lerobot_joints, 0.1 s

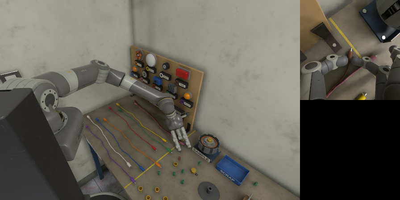R joints 13 100 -65 87 -71 -46 -88, 336 -582 10, -13 -41 -90, -99 7 12, 7, tips 0 -17 157, 30 107 170, 0 13 158, -30 110 168. Torso joints 933. Base. Camera -367 -329 798, 82 -6 -58, -7 -100 0
{"j1.pos": 12.6, "j2.pos": 100.2, "j3.pos": -64.7, "j4.pos": 87.0, "j5.pos": -71.0, "j6.pos": -45.5, "j7.pos": -87.9, "grip.pos": 4, "thumb_x.pos": 0.0, "thumb_y.pos": -16.9, "thumb_z.pos": 156.9, "index_x.pos": 30.3, "index_y.pos": 106.9, "index_z.pos": 169.5, "middle_x.pos": 0.0, "middle_y.pos": 13.0, "middle_z.pos": 158.2, "ring_x.pos": -30.3, "ring_y.pos": 109.5, "ring_z.pos": 168.0, "t1.pos": 933.2, "forward.pos": 0.0, "left.pos": 0.0, "turn_left.pos": 0.0}

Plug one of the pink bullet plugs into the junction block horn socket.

{"j1.pos": 13.0, "j2.pos": 100.3, "j3.pos": -64.5, "j4.pos": 87.3, "j5.pos": -69.3, "j6.pos": -44.9, "j7.pos": -90.4, "grip.pos": 3, "thumb_x.pos": 0.0, "thumb_y.pos": -16.9, "thumb_z.pos": 156.9, "index_x.pos": 30.3, "index_y.pos": 107.5, "index_z.pos": 169.1, "middle_x.pos": 0.0, "middle_y.pos": 13.0, "middle_z.pos": 158.2, "ring_x.pos": -30.3, "ring_y.pos": 110.1, "ring_z.pos": 168.4, "t1.pos": 933.1, "forward.pos": 0.0, "left.pos": 0.0, "turn_left.pos": 0.0}
